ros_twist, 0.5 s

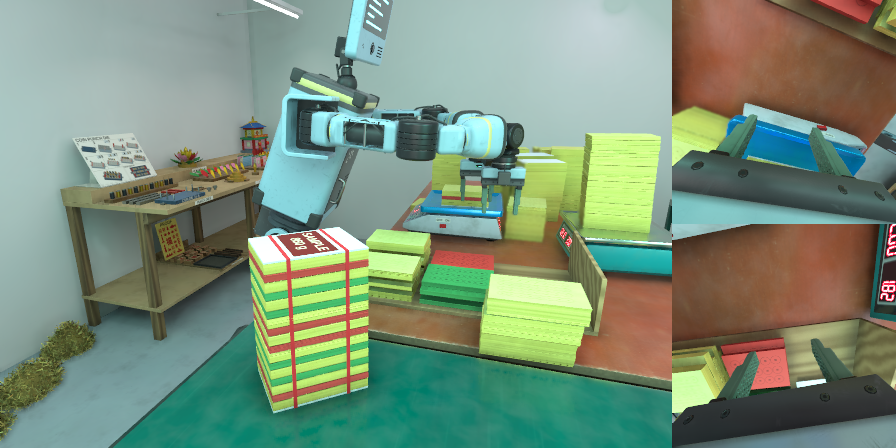R 576 -215 166, 0 -2 -100, 100 -3 0, 73. L 527 -50 165, 0 2 -100, -100 3 0, 73. Base. Camera 381 -1465 464, -22 94 -27, 98 22 -2

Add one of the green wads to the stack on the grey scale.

right_twist: {linear: {x: 0.055, y: -0.029, z: -0.100}, angular: {x: -0.01, y: 0.00, z: 0.60}}
right_gripper: {position: 0.076}
left_twist: {linear: {x: -0.038, y: -0.082, z: -0.099}, angular: {x: 0.01, y: 0.01, z: 0.60}}
left_gripper: {position: 0.076}
cmd_vel: {linear: {x: 0.000, y: 0.000}, angular: {z: 0.000}}
